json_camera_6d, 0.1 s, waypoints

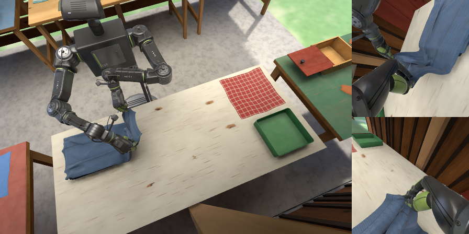R -229 146 965, 30 14 94, 73 61 -33, 0, tips 15 37 125, 24 49 125, 6 49 125, -10 43 56, -22 42 51. L -307 -53 1069, 38 42 82, 7 -90 42, 0, tips 14 -45 122, 16 -59 125, 1 -53 123, -10 -43 56, -22 -41 51. Base. Camera 1138, -4 -43 -90
{"right": {"position": [-0.229, 0.146, 0.965], "rotation": [0.617, -0.783, -0.080, 0.725, 0.606, -0.327], "gripper": 0.000, "thumb": [0.015, 0.037, 0.125], "index": [0.024, 0.049, 0.125], "middle": [0.006, 0.049, 0.125], "ring": [-0.010, 0.043, 0.056], "little": [-0.022, 0.042, 0.051]}, "left": {"position": [-0.307, -0.053, 1.069], "rotation": [-0.922, 0.103, 0.374, 0.071, -0.902, 0.425], "gripper": 0.000, "thumb": [0.014, -0.045, 0.122], "index": [0.016, -0.059, 0.125], "middle": [0.001, -0.053, 0.123], "ring": [-0.010, -0.043, 0.056], "little": [-0.022, -0.041, 0.051]}, "base": [0.000, 0.000, 0.000]}

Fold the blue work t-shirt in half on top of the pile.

{"right": {"position": [-0.258, 0.144, 0.936], "rotation": [0.603, -0.786, -0.140, 0.722, 0.611, -0.324], "gripper": 0.000, "thumb": [0.021, 0.076, 0.102], "index": [0.017, 0.031, 0.116], "middle": [0.004, 0.033, 0.114], "ring": [-0.010, 0.043, 0.056], "little": [-0.021, 0.041, 0.052]}, "left": {"position": [-0.339, -0.057, 1.039], "rotation": [-0.915, 0.106, 0.389, 0.075, -0.903, 0.422], "gripper": 0.000, "thumb": [0.020, -0.073, 0.105], "index": [0.020, -0.039, 0.117], "middle": [0.005, -0.040, 0.116], "ring": [-0.010, -0.043, 0.056], "little": [-0.021, -0.042, 0.051]}, "base": [0.000, 0.001, 0.000]}
